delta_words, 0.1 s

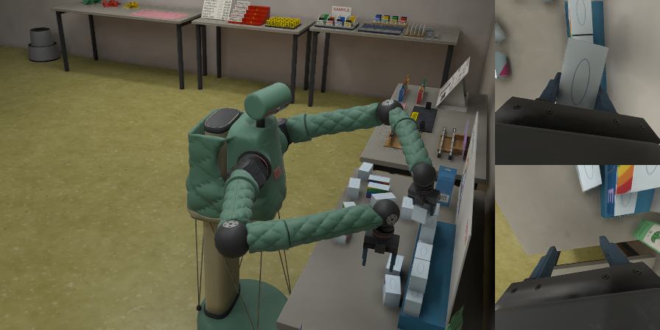R 456 1086 1389, 0 100 0, 94 0 -33, 80. L 709 1062 1708, 26 91 32, 77 1 -64, 55. Base. Camera 1334, 0 46 89, 100 -1 0

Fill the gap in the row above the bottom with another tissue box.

R right 1 L right 4 down 6 near 44 ccw 11 close 1 B500500500
